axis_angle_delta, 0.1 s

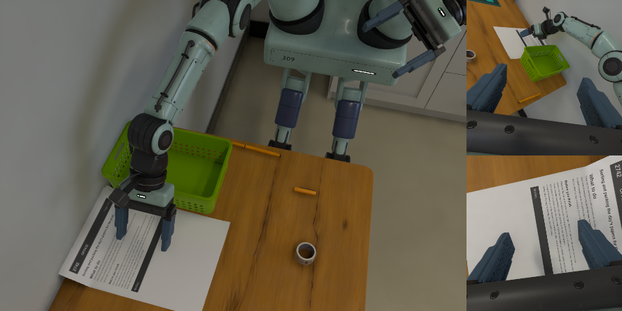R 646 -308 59, 50 0 -86, -2 -100 0, 85. L 293 75 340, 57 -74 -35, -62 -67 41, 94. Camera 978 -50 845, -59 -14 -80, -24 97 2

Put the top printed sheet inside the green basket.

right position: 0.1 -0.1 -1.8; rotation: -0.51 -0.61 0.61 0.1
left position: 0.0 0.0 0.0
